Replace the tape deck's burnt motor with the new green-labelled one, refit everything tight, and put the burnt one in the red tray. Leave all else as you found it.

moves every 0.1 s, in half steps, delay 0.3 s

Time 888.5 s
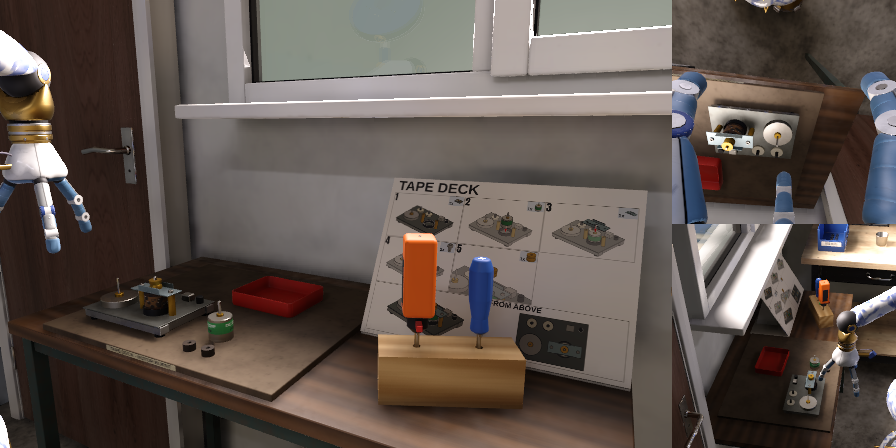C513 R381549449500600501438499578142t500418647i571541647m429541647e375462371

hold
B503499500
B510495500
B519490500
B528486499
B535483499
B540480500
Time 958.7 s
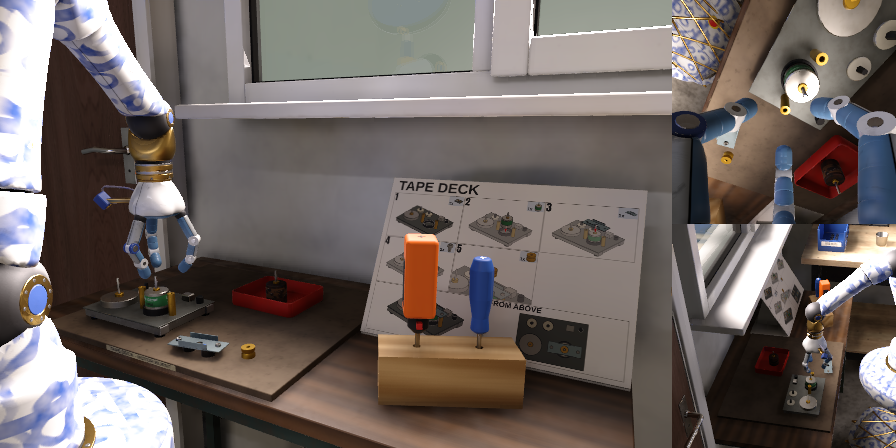C513 R427565458499600502542499591057t500463646i532518647m468518646e420463384

R554528448497490500500
R538544464497494500500
R520550480
R507546492499498498500
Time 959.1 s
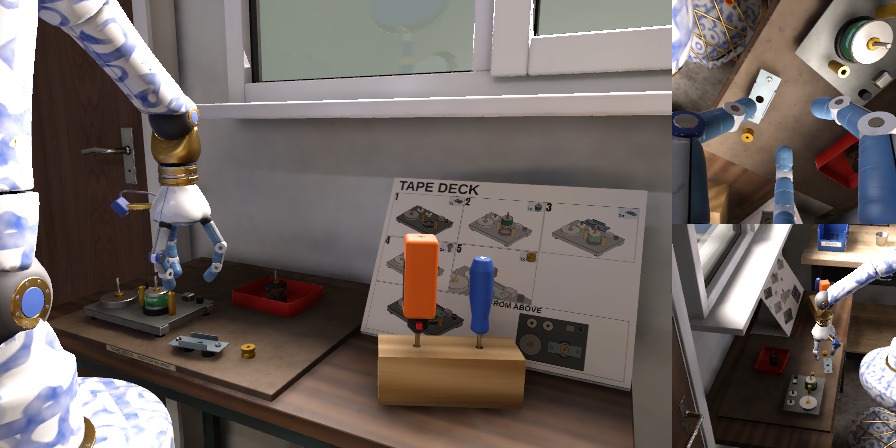C513 R441567444499600501534499594058t500463646i532518647m468518646e422461377

R502540499
R500532500
R498518501
hold
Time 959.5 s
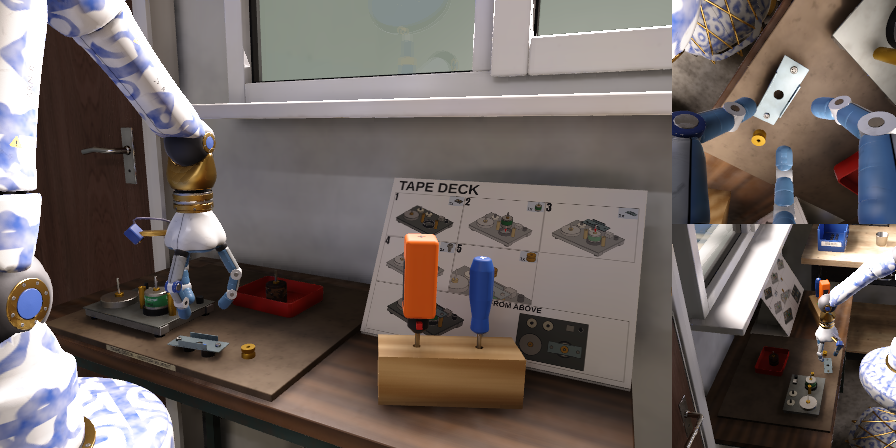C513 R445577440500600500532500595058t500463646i532518647m468518646e423463382

hold
hold
R500512500
R501524502
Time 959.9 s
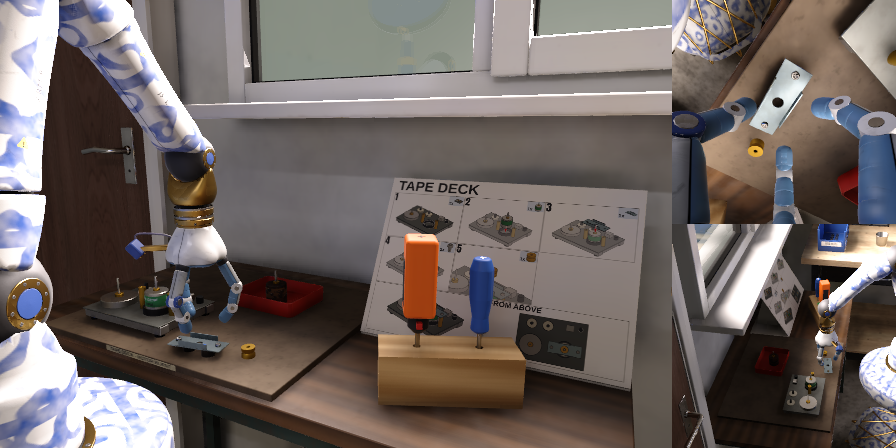C513 R445581440500600500532500595058t500463646i532518647m468518646e424463384

R501526502
R500524500
R499522498
R500516500
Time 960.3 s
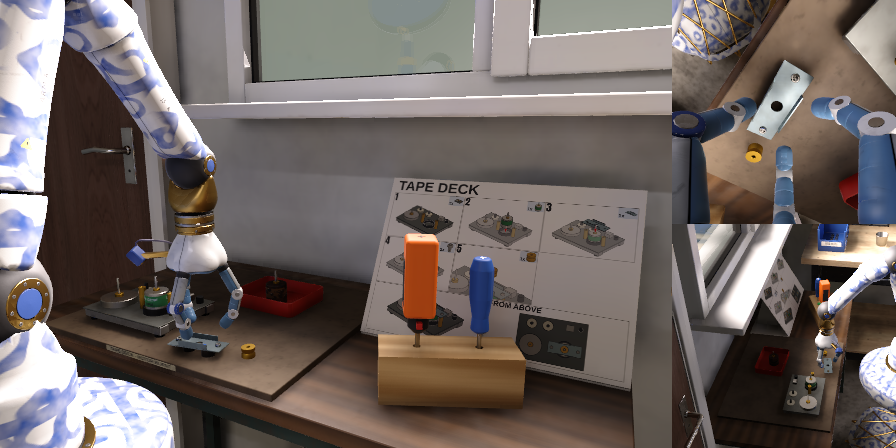C513 R445585441500600500532500595058t500463646i532518647m468518646e425464387

R500508500
hold
hold
Rt500502500i498498500m502499500
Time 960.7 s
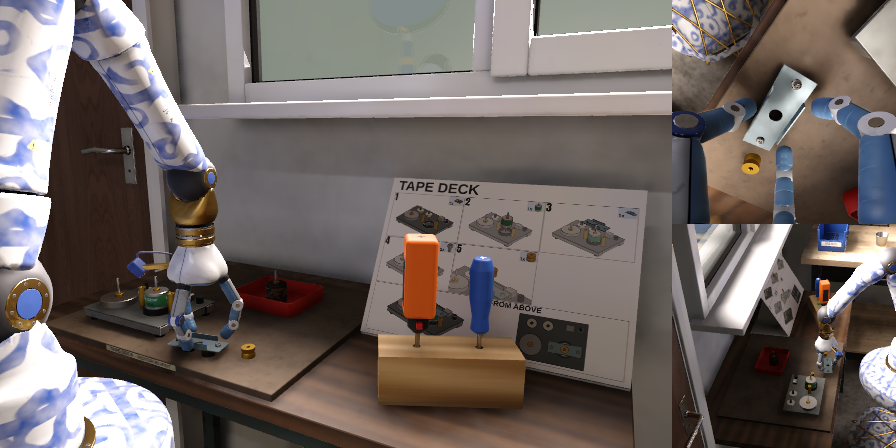C513 R445589440500600500532500595058t500463646i532518647m468518646e425465389

Rt500505500i496497500m504497500
Ri496497500
Rt500505500i495498500m504498500
Rt500505500i495498500m504498500
Rt500499500i495498500m504498500
Rt500502499i498498499m502498499
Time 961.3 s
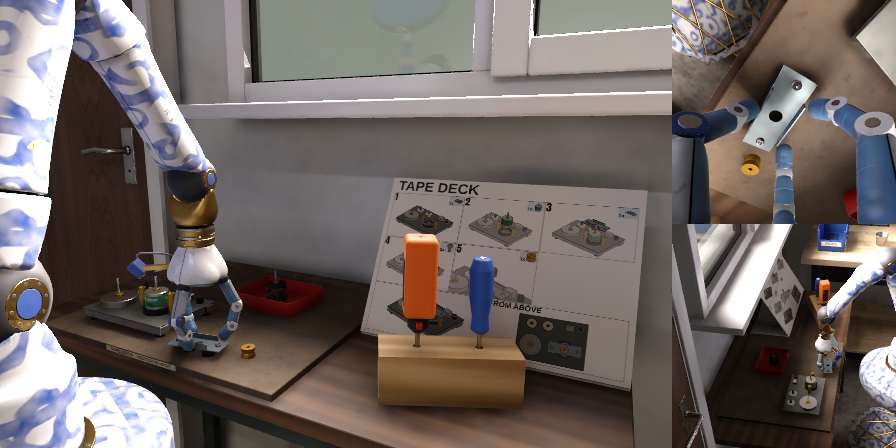C513 R445589440500600500532500595050t500467646i528516647m472516646e425465389

Rt500505498i496496498m505496498
Rm503497498
Rt500506499i496497499m503497499
Ri497498499m503496499
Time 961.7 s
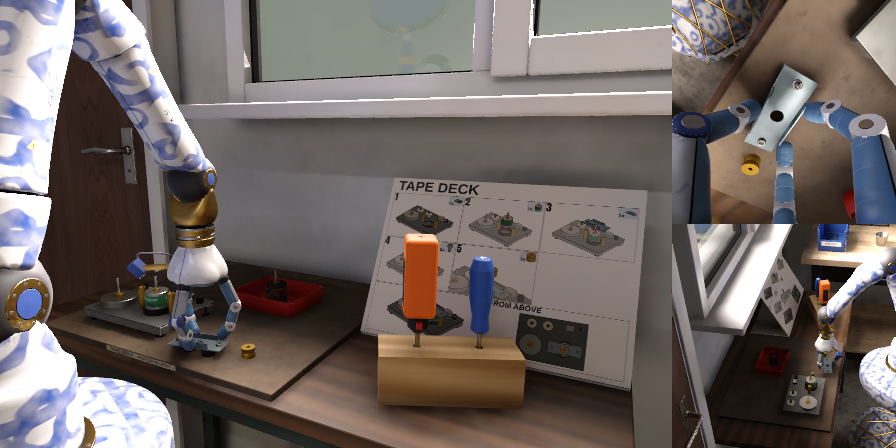C513 R445589440500600500532500595045t500467647i524515646m474516647e425465389

hold
Ri499497499
hold
hold
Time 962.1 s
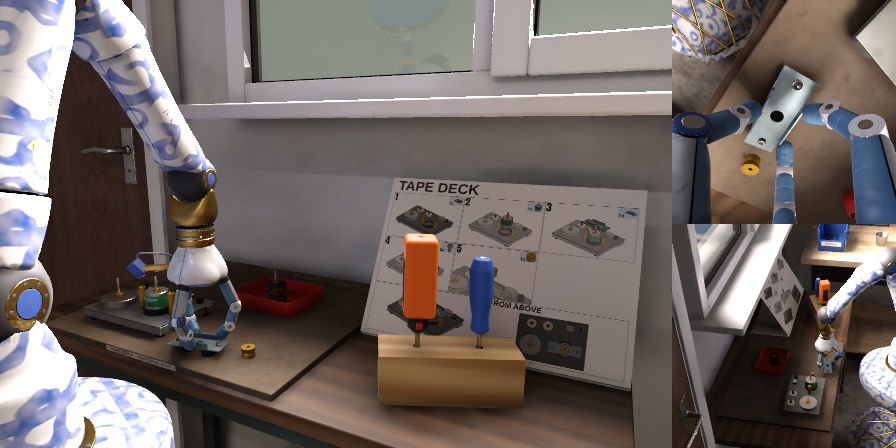C513 R445589440500600500532500595043t500469647i523515646m475515646e425465389

R500490500
R500476500
R500460500
R498446501i499496499m501496499
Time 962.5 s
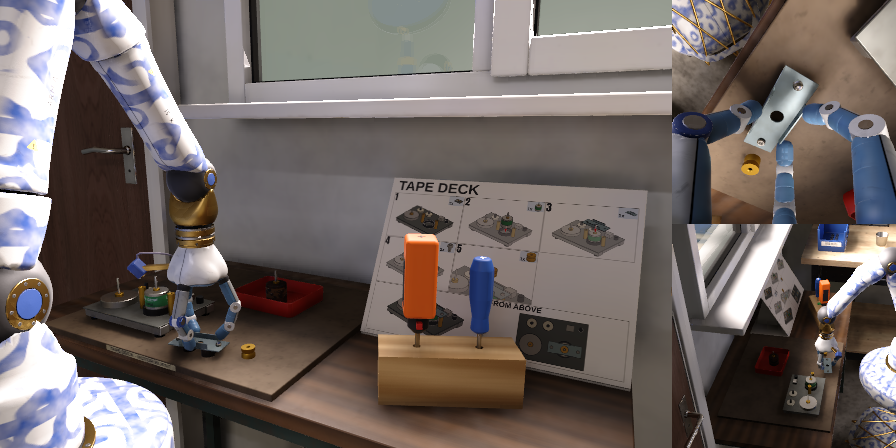C513 R445588440500600500532500595042t500468647i523515646m476515646e425465389

R497432502
R493424510500502500500
R476432525498506501500
R462448543498508501500
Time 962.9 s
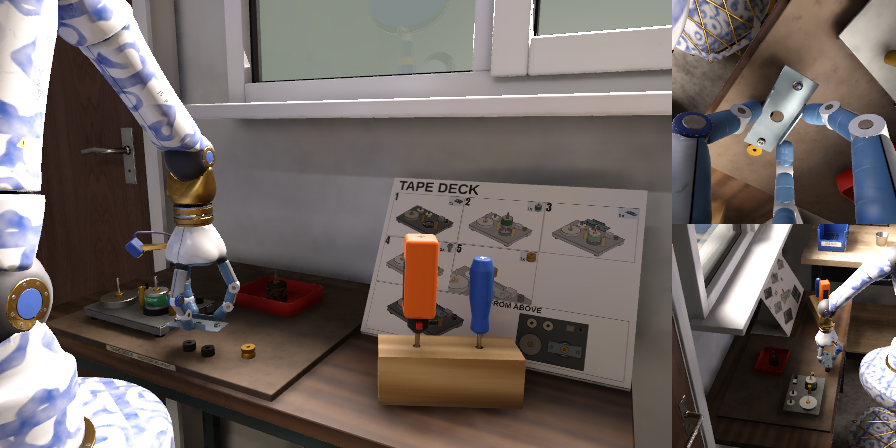C513 R445576441500600500532500595042t500468647i523514646m476515646e423462381

R453472554500510500500
R447490559500512500500t500506498i500496500m500496500
R444498562501514502500
R444500562503512500500
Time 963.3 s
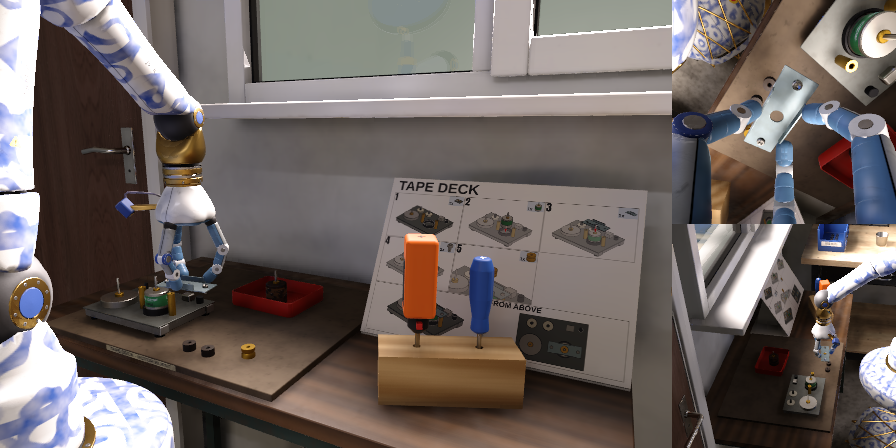C513 R437565449500600500537500593042t500468647i523514646m475515646e421462380

R447502559503510500500
R452506553501510502500e484516542
R464508539e483514535
R476508525e492508523
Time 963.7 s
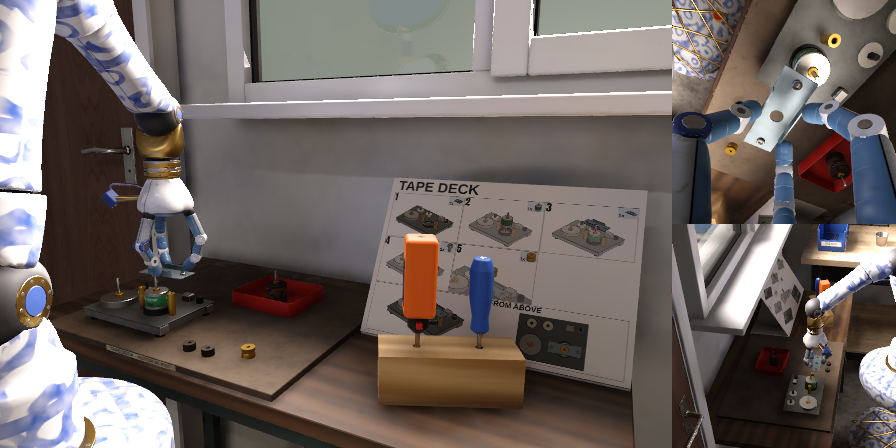C513 R425565463500600500546500589043t500468647i523514646m475515646e420465390

R490506513
R498502504502500499500
hold
hold
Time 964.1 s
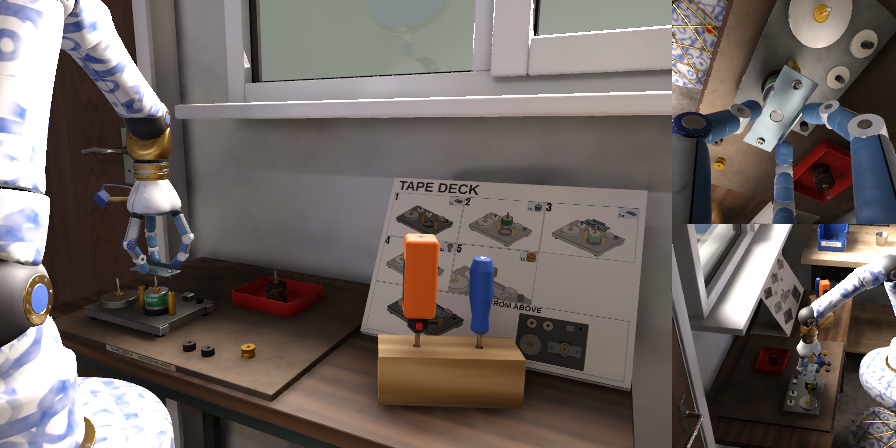C513 R419567469499600500548500588043t500468647i523514646m475514646e417467396

R502502499
R500508497
R500516497500502497500
R500522497
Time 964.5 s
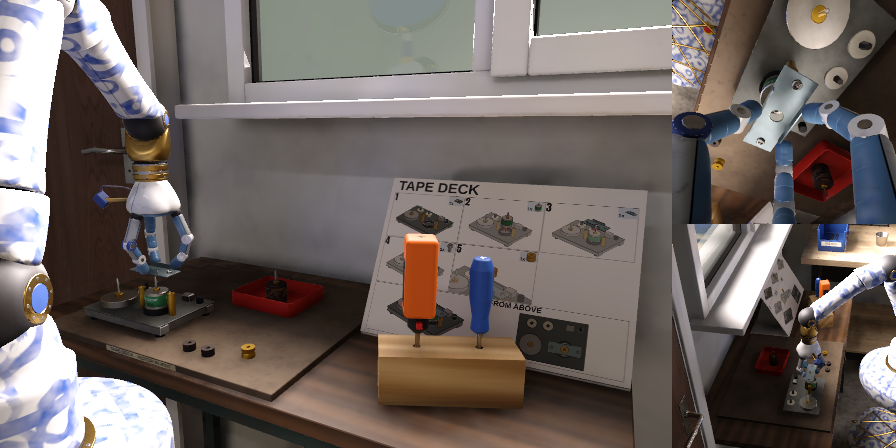C513 R419567469500600501548499588043t500468647i523514646m475514646e417467395

R499524498
R500520500
R500514500
R500510500
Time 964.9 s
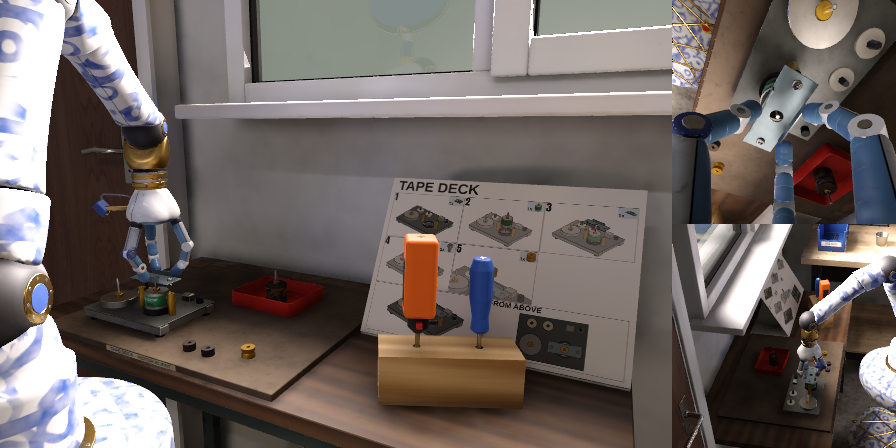C513 R419572468501600501549499587043t500468647i523514646m475514646e417468397

R500508500
R500508500
R500508500
R500506500
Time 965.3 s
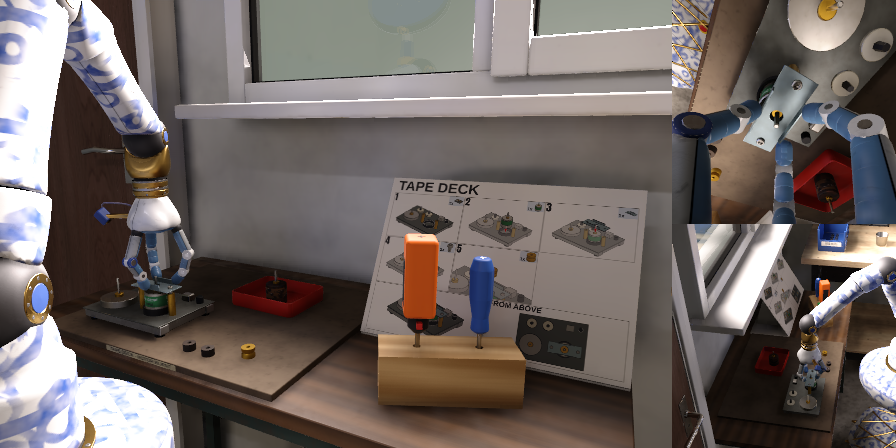C513 R419574469501600501549499587043t500468647i523514646m475514646e417468398

R500506500
hold
hold
Rt500504499i500497499m500497499
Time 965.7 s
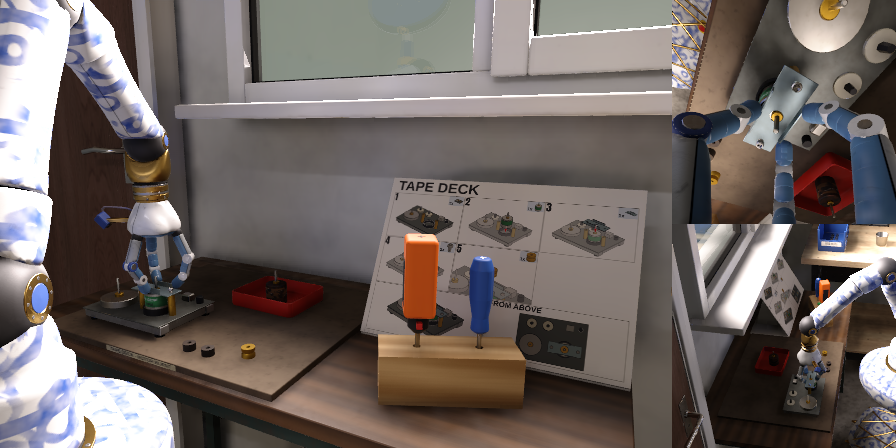C513 R419576469501600501549499587043t500468646i523514646m475515646e417469399

Rt500501500i500499500m500499500
Rt500499500i501500500m499500500
Rt500499500i501501500m499501500
Rt500498500i502501500m498501500
Rt500498500i503501500m497501500
Rt500496500i504502500m496502500
Rt500498500
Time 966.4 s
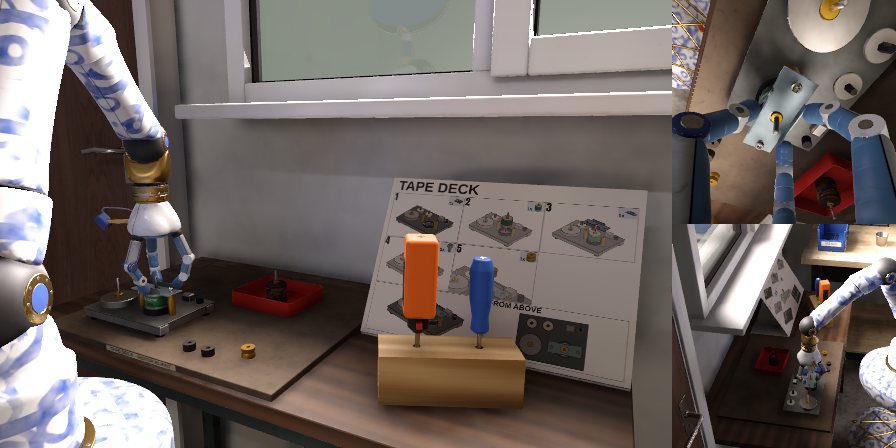C513 R419576469501600501549499587046t500466647i524515646m474516646e417469399

Ri505502500m497502500
hold
Rt500501500
hold
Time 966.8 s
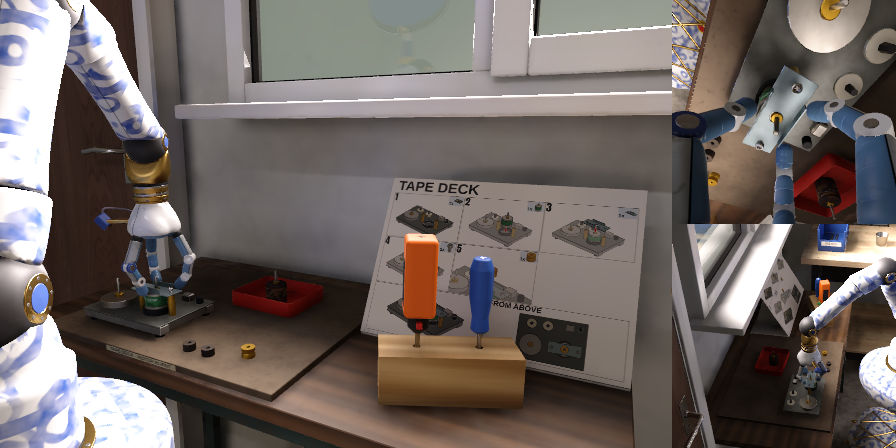C513 R419576468501600501549499587053t500463647i528517646m470517646e417469399

hold
R500478500
R503454498
R516434491500496500500
R534424482500492500500t500497500i503501501m497501501
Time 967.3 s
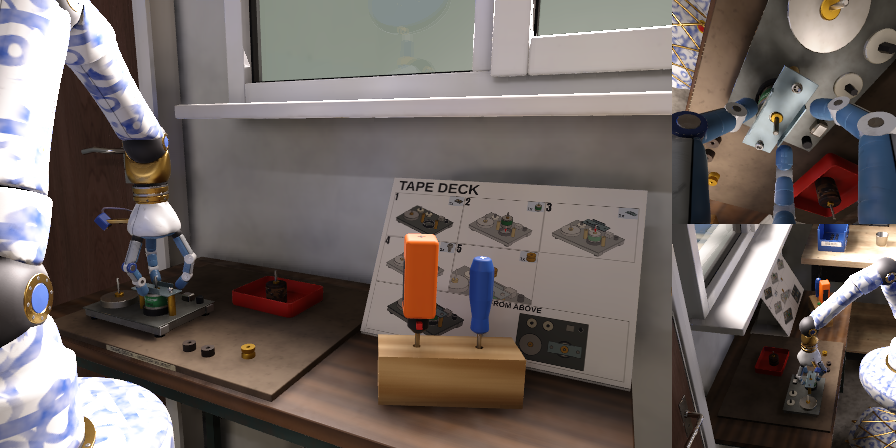C513 R419576468501600501549499587055t500464647i531518646m469518646e417468398

R559434469498488501500t500492500i508504501m492504501
R578450457498482501500t500486500i512507500m488507500
R586460454498480501500t500483500i515509500m485509500
R589462452497478500500t500482500i516510500m484509500
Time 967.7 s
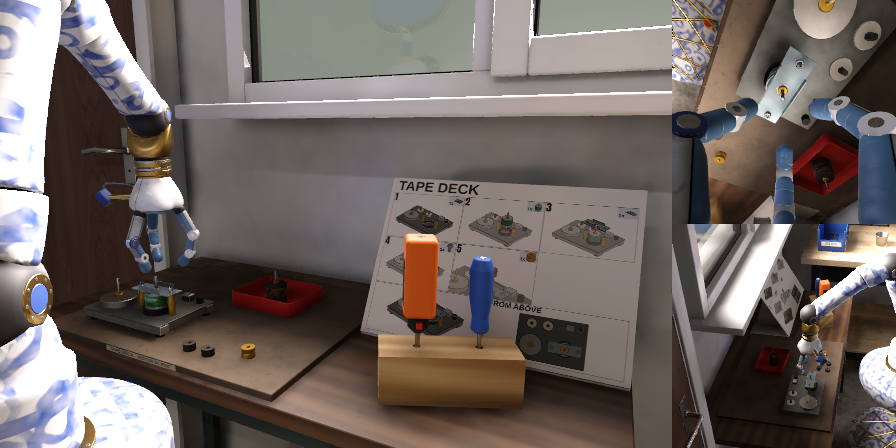C513 R424561466501600502545498589058t500463647i532518647m468519647e419464389

R590462453497478500500t500482500i517510500m483509500
R590462453499480498500t500484500i516509500m484509500
R589462452499480498500t500483500i516509499m484509499
R587462453497478500500t500486500i515508499m485509499
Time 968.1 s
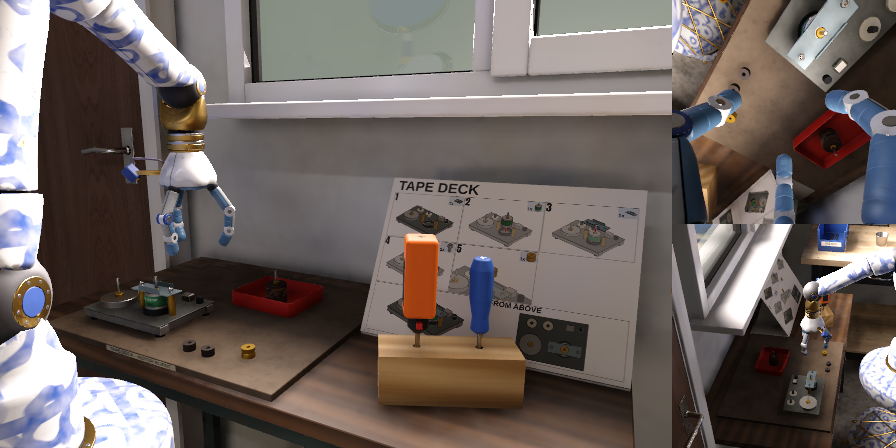C513 R444552456500600501530499595097t500443647i549528647m451528647e422462380

R590462453497478500500
R590462453497480500500t500494500i505503500
R590462453499480498500t500495499
R588464455499478498500t500498499
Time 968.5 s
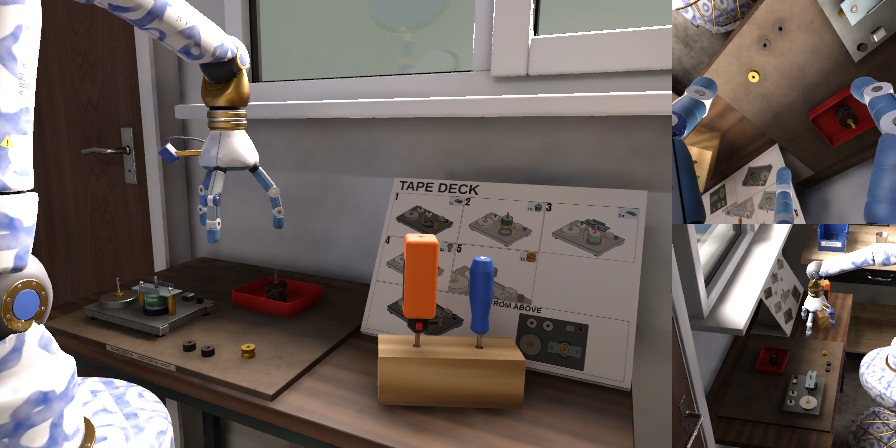C513 R463543446500600501514499599141t500423647i568539646m432539647e425461375

R591466458499474498500
R591472465500470500500
R587484476500466500500
R580492483499464498500
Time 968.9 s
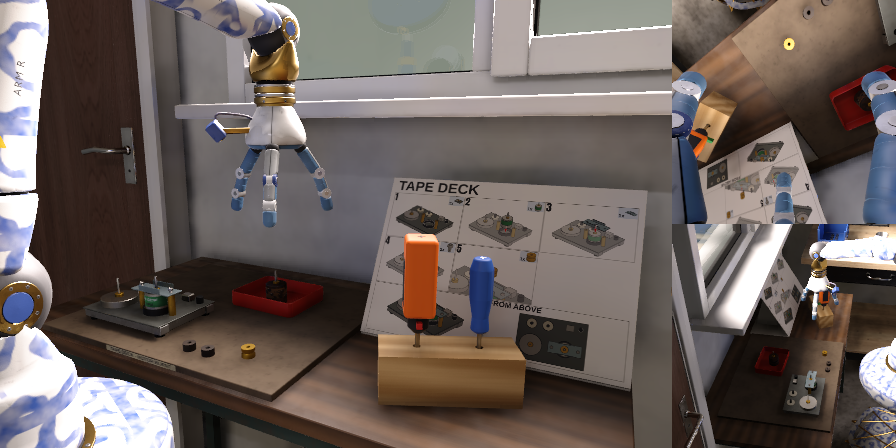C513 R483535435500600500497500600142t500418646i571541647m429541646e429462377

R570496491499464498500
R560500493499468498500
R546502496499476498500
R530500497502484499500
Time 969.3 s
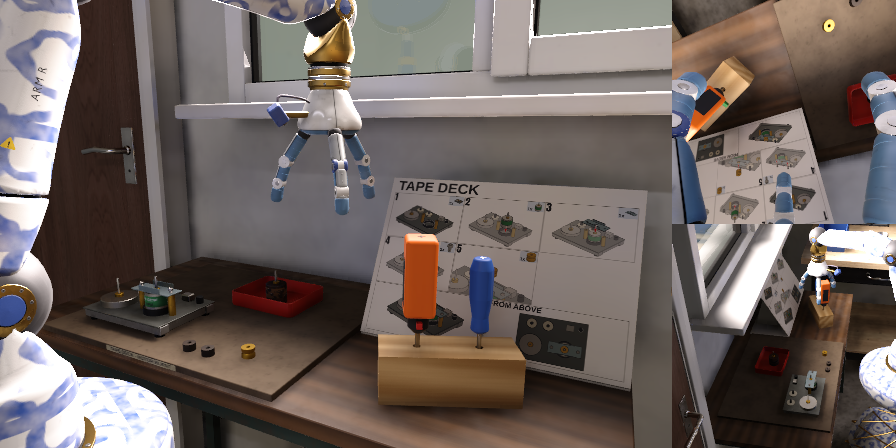C513 R502531431499600500471500596142t500418646i571541647m429541646e438465383

R514500499502492499500
hold
hold
hold
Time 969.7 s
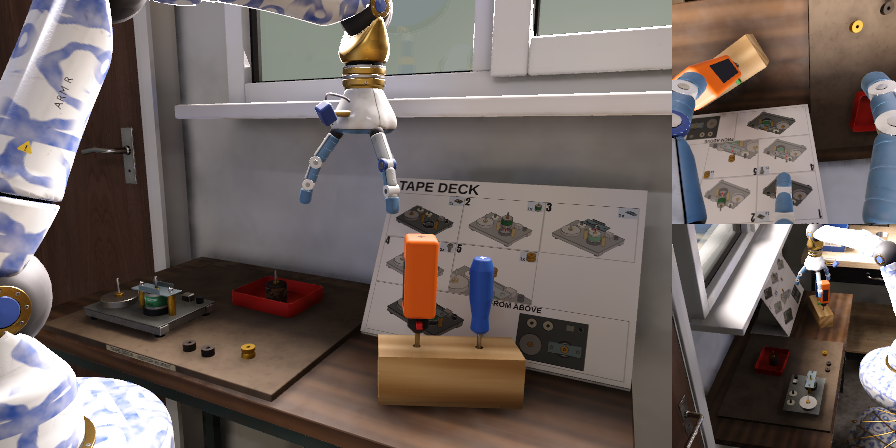C513 R511531430499600500456500590142t500418646i571541647m429541646e442467386

R512502516
R526506535
R539520553
R543536558
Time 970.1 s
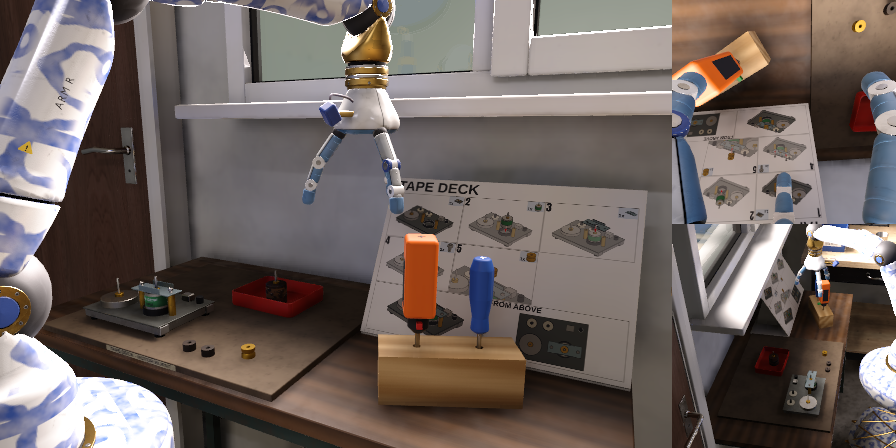C513 R512531430500600500455500590142t500418646i571541647m429541646e443468387

R532566541e528534541
R515594517
R502604503
R500604500
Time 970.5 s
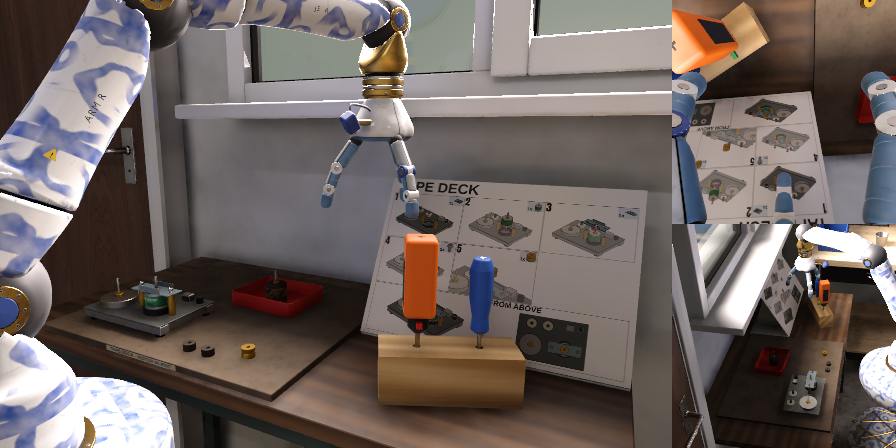C513 R520538441499600500455500590142t500418646i571541647m429541646e452476397

R499596498
R499582496
R499552486
R498524477
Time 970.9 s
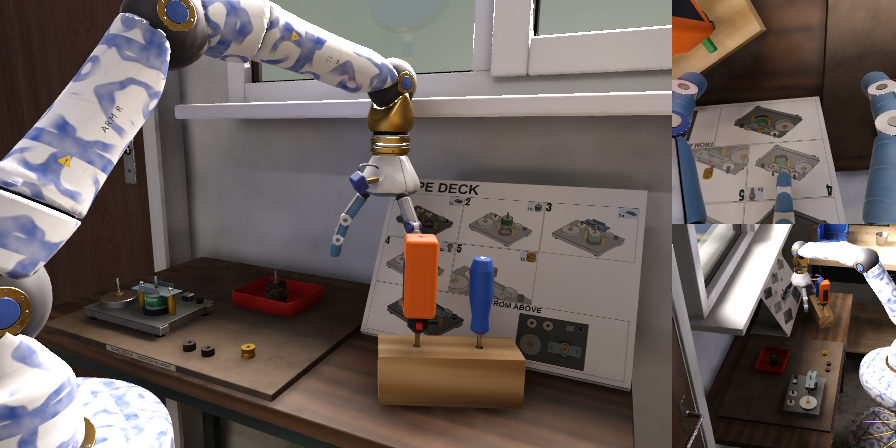C513 R521560442499600500456500590142t500418646i571541647m429541646e454479400

R497506472
R498500477
R499498486t500498500
hold
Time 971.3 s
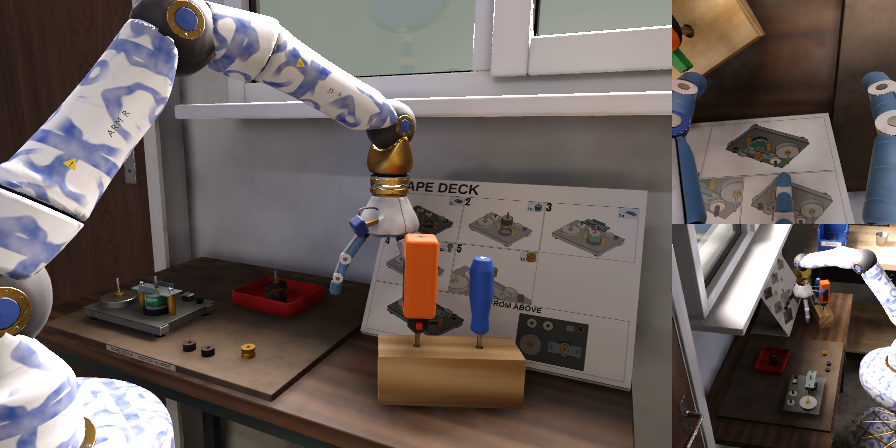C513 R520570439500600500455500589142t500420647i571541647m429541646e455478399

R500500497
Rt500497499
R500500500t500500499i498499500m503498500
R500494510t500506499i493496500m508496500
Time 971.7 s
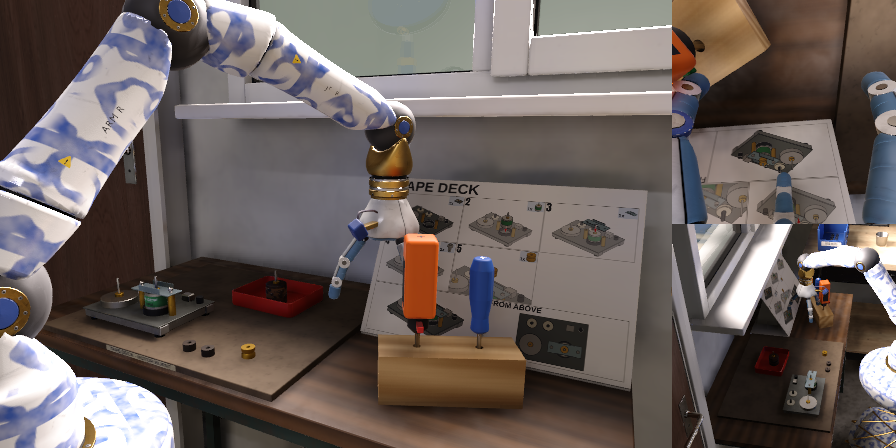C513 R520570437500600500455500589142t500421648i571541647m429541646e454478398

R501484522t500510499i490494500m510494500
R501464519500502500500t500511500i491495500m510494500
R500440507500506500500t500508500i491495500m510494500
R501420502500512500500t500506500i491495500m510494500
R500408500500518500500t500505500i491495500m510494500
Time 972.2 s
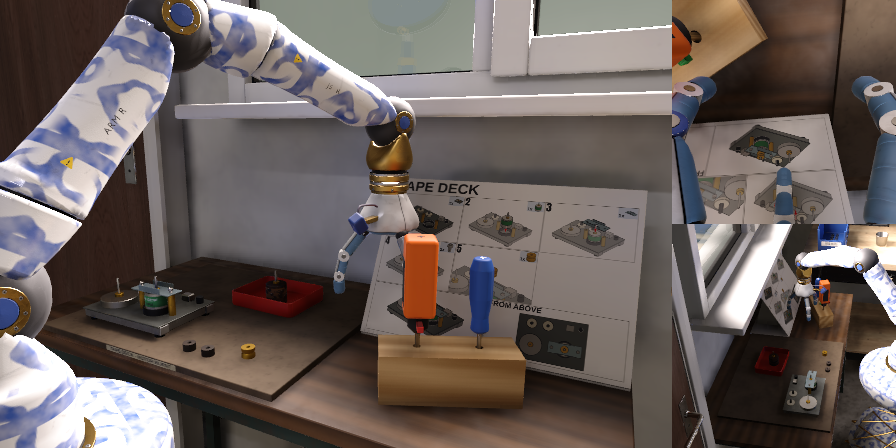C513 R520566440500600500456500590125t500430647i561535647m439535647e454478399

R500404500500520500500t500505500i491495500m510494500
R499406496500522500500t500506500i491495500m510494500
R507418475498526501500t500508500i491494500m510494500
R515436449498530501500t500508500i490494500m510494500
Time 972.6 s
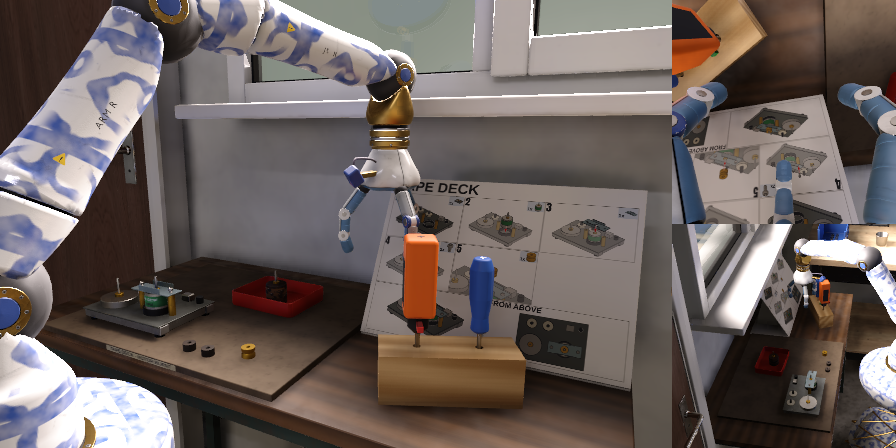C513 R520547440501600500467500594104t500437647i551530647m451528647e451475396

R521466427501530502500t500509500i490494500m504498500
R523490413501528502500t500508500i496498500m504498500
R525500412498524501500t500508500i496498500m503498500e496488478
R522500422498522501500t500510500i497499500e498492484
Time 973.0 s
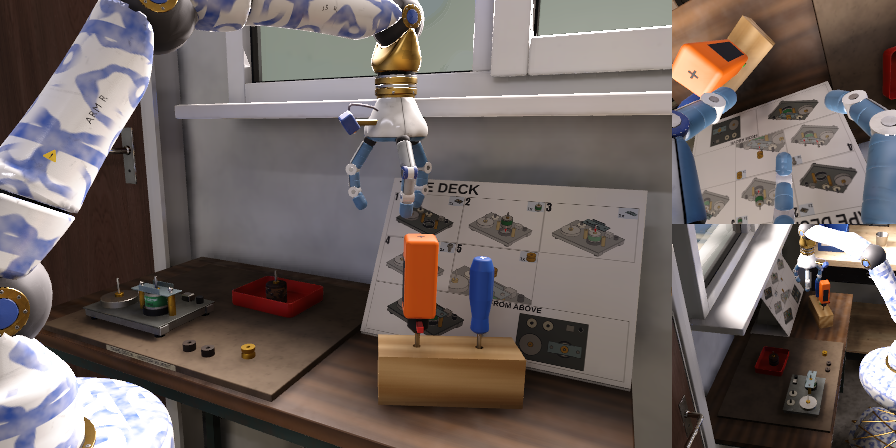C513 R523533430500600500488500599080t500446647i540523647m461522647e451473392

R516500441500516500500t500502499i494497499m505497499
R510500460499510498500t500501500i498499500m501500500
R504500482497506500500t500502500i499499500m501499500
R502500496t500507499i496497499m505497499
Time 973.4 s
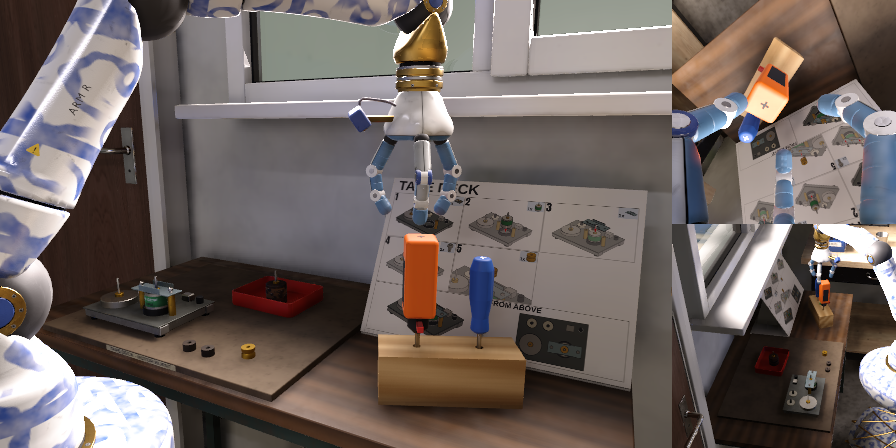C513 R528533413500600501504499600068t500457647i536521647m464520647e451471387

R502500499500500500500t500502500i501500500m499501500
R500500500t500501500
R498502501
R500516503
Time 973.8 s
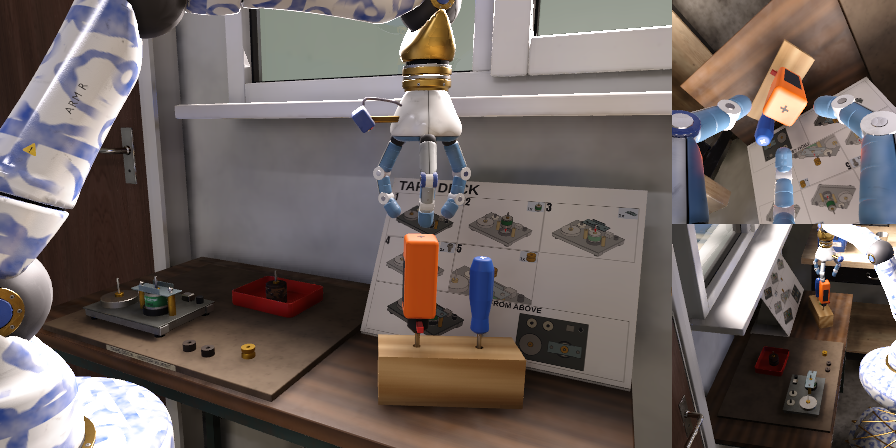C513 R529533411500600500507500600061t500460646i533519646m468518646e451471386

R500532503503500500500
R500550503
R500562500
R501570502
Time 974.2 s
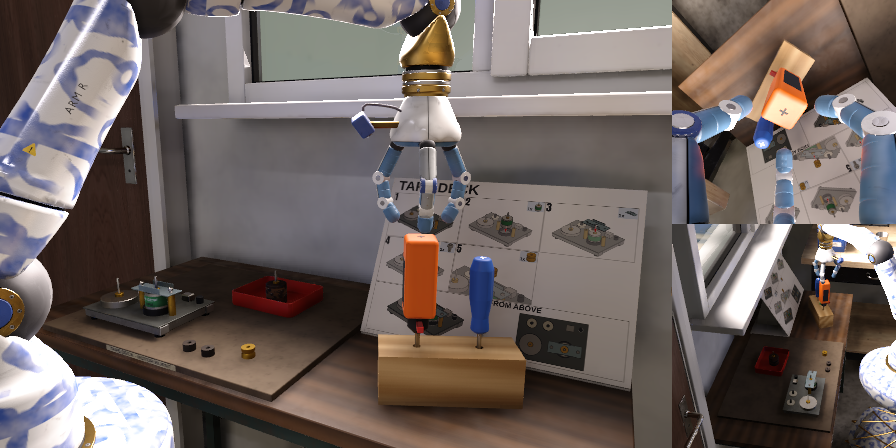C513 R529537411500600501507499600066t500459647i535520647m465521647e451471386

R501572502
R498568501
R498560501
R500542500
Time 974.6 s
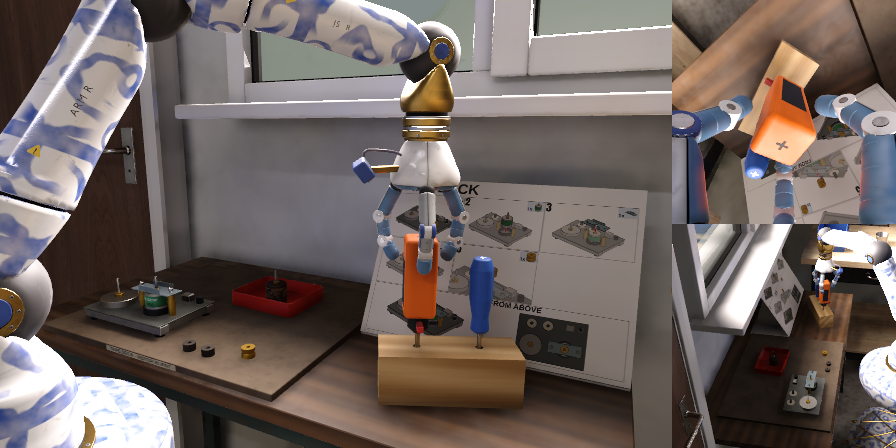C513 R529552411499600501507499600066t500459647i535520647m464521647e453472388

R500526500
R500512500502500499500
hold
hold
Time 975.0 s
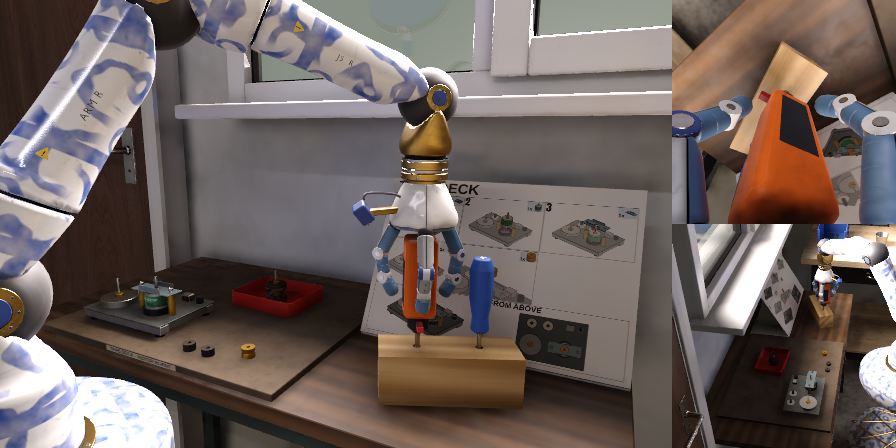C513 R529562411500600501507499600066t500459647i535520647m464521647e454474389

Rt500503500i497499500m502498500
Rt500505500i495498500m504497500
Rt500505500
Rt500505500i495497500m504498500
Rt500505500i496497500m504498500
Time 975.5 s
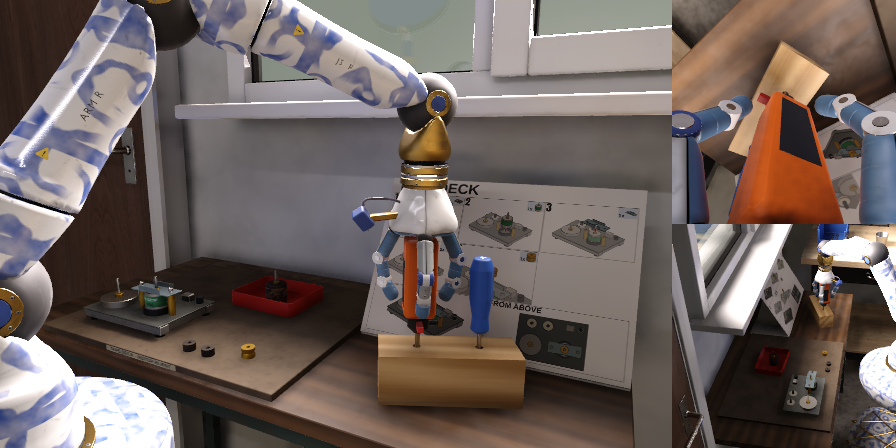C513 R529563411500600502507498600064t500460647i534520647m465520647e454473389

Rt500505500i496497500m504498500
Rt500505500i499499500m504498500
Rt500505500m504498500
Rt500505500m504498500
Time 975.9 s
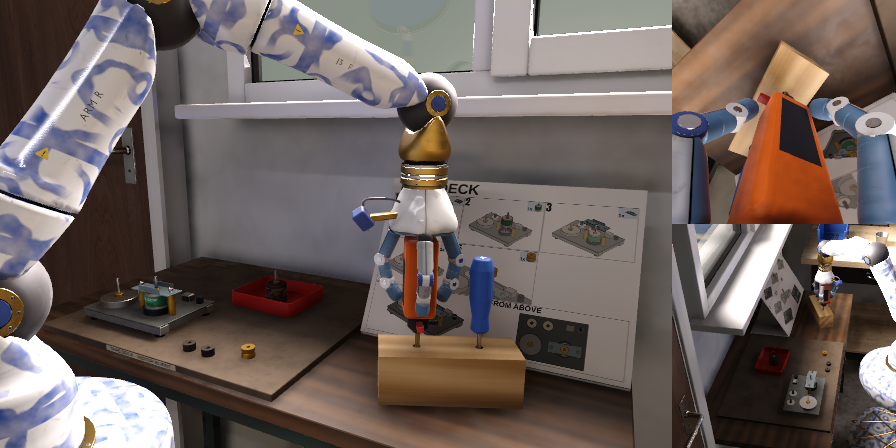C513 R529563411500600502507498600052t500467647i529517647m470517647e454473389

R500500500t500501500m504498500
Rt500504499i493496498m505497498
Rt500513495i481489493m517490493
Rt500523490i471483485m527484485
Rt500525488i469482483m530483483
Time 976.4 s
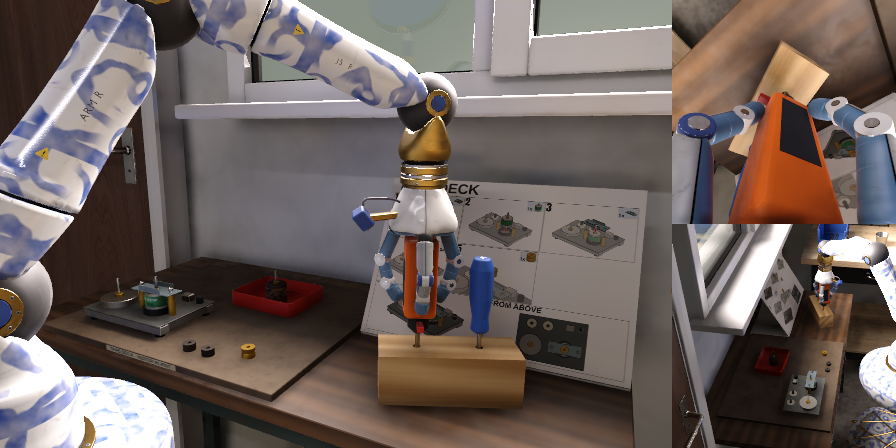C513 R529563411500600502507498600043t500473646i528516647m475514646e454473389

hold
Rt500523489
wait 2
R500478500
R500456500
R499432498
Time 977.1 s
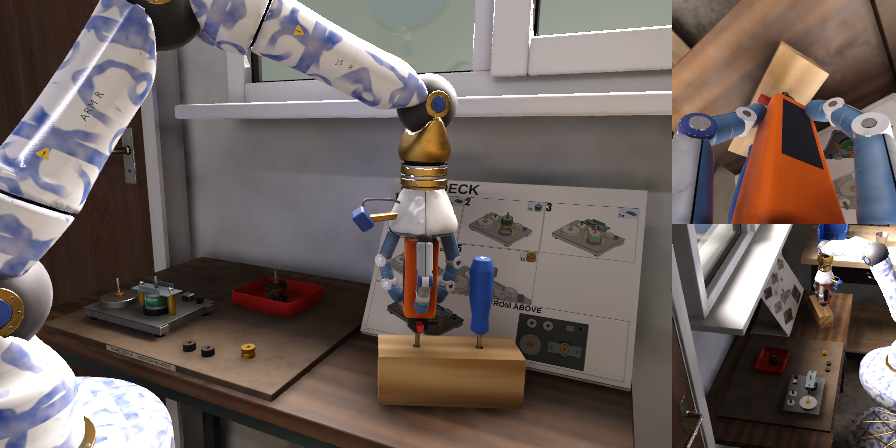C513 R529563411500600502507498600041t500474646i527515646m475514646e454473389

R498412501
R489404506
R472410513
R447436526
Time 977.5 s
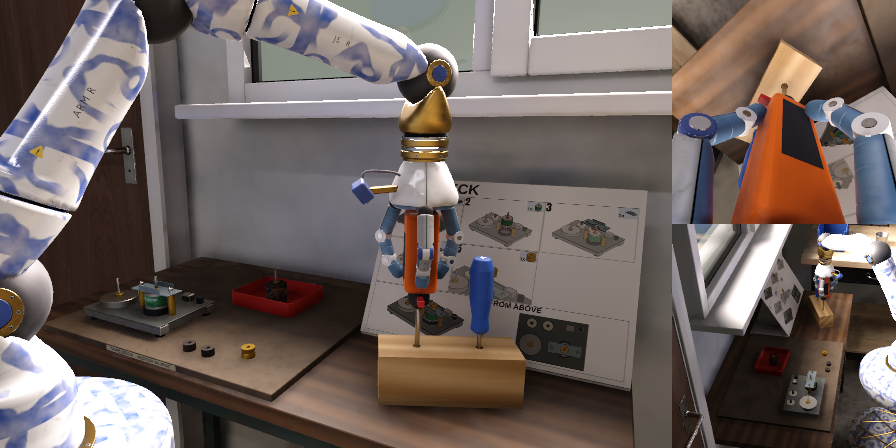C513 R529549412500600502507498600041t500474646i527515646m475514646e452471387

R423468537
R410486544
R409494545
R409498545498500501500i469484483m530485483
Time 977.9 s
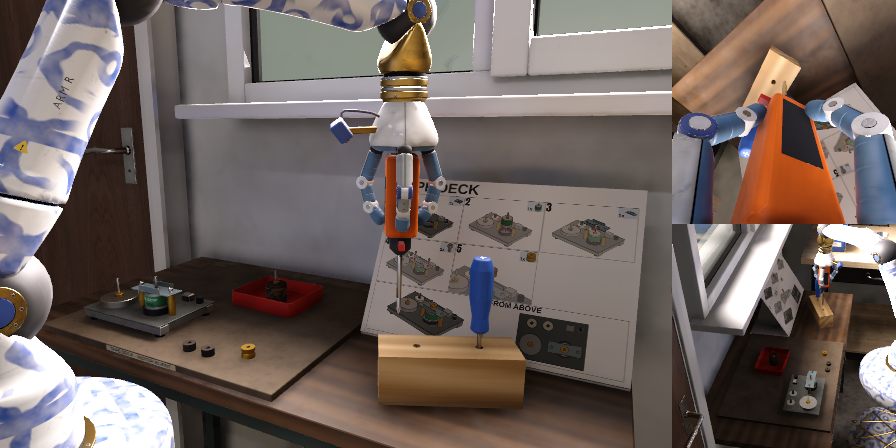C513 R518535417500600502507498600041t500474646i527515646m475514646e443467383

R410498547
R410498544
R410498544
R409498545
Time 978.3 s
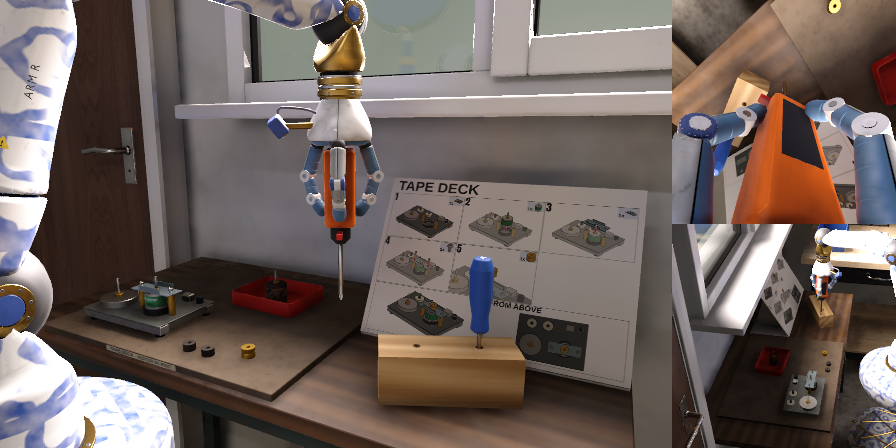C513 R497535427501600501507499600041t500474646i527515646m475514646e432463378

R410498547
R410498547
R410498544
R410498544
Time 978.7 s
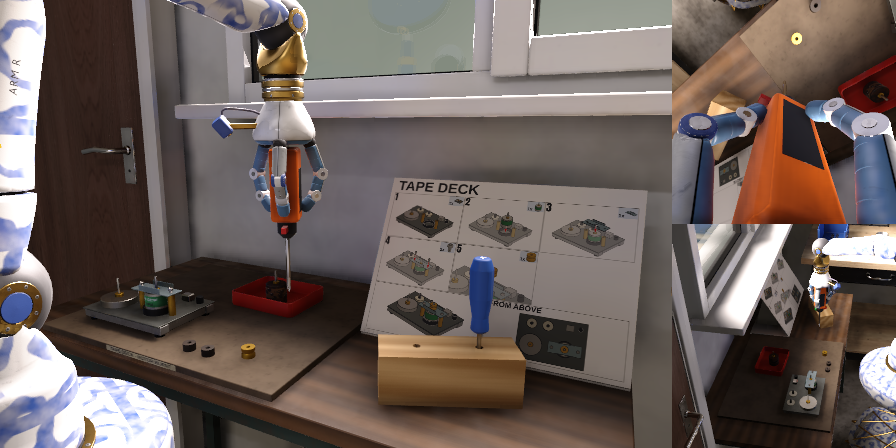C513 R477535437501600501507499600041t500474646i527516646m475514646e425461373

R412498545
R410498547
R409496545
R409496545
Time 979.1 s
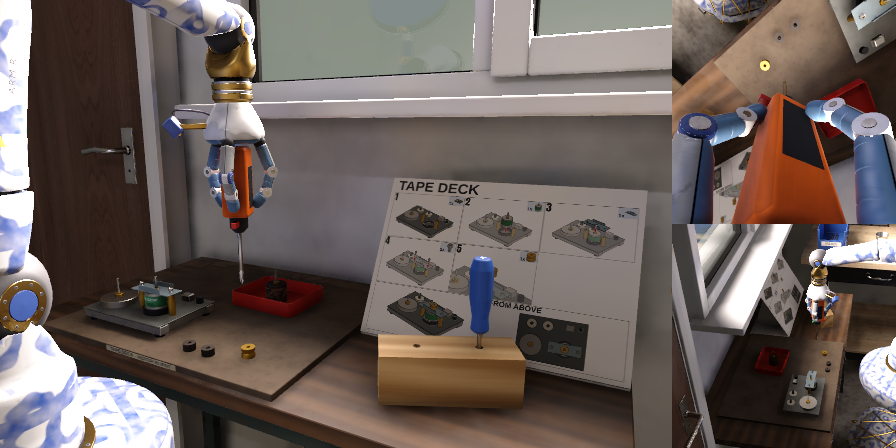C513 R457535447501600501507499600041t500474646i527516646m475514646e422461373

R413500544
R416504542
R426508537
R457518522
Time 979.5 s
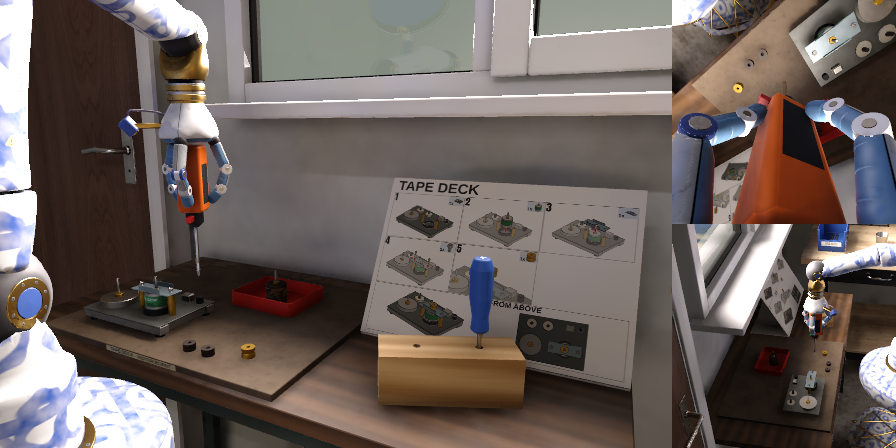C513 R437535457500600501507499600041t500474646i527516646m475514646e421461377

R484524509
R498516501
R500504500500500500500
R502498499
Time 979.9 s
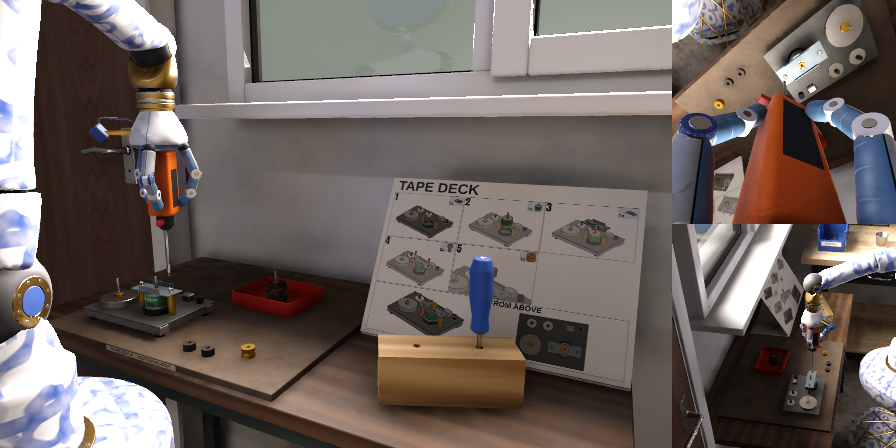C513 R426539462500600501507499600041t500474646i527516646m475514646e420462381

hold
R502500499
R502508499
R503516500
